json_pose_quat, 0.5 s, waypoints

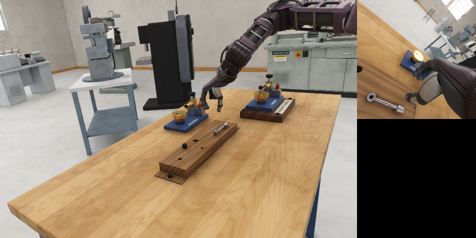R 524 -258 104, 0 0 -100, 80 -60 0, 39, tips 12 13 104, 20 65 105, 5 65 106, -9 33 55, -18 33 49. Camera 504 569 379, 16 -92 -35, -99 -13 -10
{"arm": {"position": [0.524, -0.258, 0.104], "rotation": [0.002, 0.893, 0.449, 0.001], "gripper": 0.039, "thumb": [0.012, 0.013, 0.104], "index": [0.020, 0.065, 0.105], "middle": [0.005, 0.065, 0.106], "ring": [-0.009, 0.033, 0.055], "little": [-0.018, 0.033, 0.049]}}

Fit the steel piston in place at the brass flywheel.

{"arm": {"position": [0.504, -0.216, 0.070], "rotation": [0.003, 0.853, 0.523, 0.001], "thumb": [0.013, 0.013, 0.104]}}
